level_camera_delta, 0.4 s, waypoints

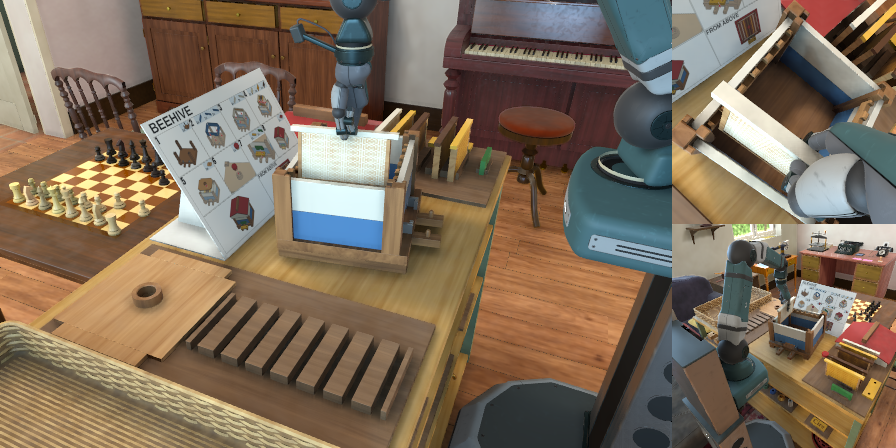R 8 355 839, -19 80 -57, 29 60 75, 0, tips 21 77 98, 23 118 118, 5 40 64. Base. Camera 611, 0 53 85, 100 0 0

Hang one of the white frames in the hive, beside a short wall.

R499557492500494502500t500504496i500496502 B500500500
